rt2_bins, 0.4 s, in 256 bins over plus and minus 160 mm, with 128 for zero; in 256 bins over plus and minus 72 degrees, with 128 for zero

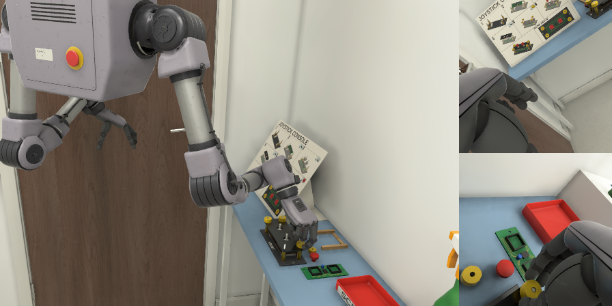R 286 -508 866, 0 0 -100, -40 -91 0, 20, tips 15 29 124, 22 63 126, 5 65 126, -11 40 66, -27 38 59. L 320 189 1018, 0 0 -100, -70 72 0, 96, tips 15 12 123, 26 -105 124, 5 -106 125, -16 -106 122, -40 -102 103. Base. Camera -721 -684 1484, 87 37 -34, 41 -91 6

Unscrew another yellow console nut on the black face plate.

0 128 128 128 129 128 185 248 129 137 125 127 121 126 128 121 125 128 128 126 128 128 126 128 128 128 128 128 128 0 128 128 128 128 128 128 128 128 128 128 128 128 128 128 128 128 128 128
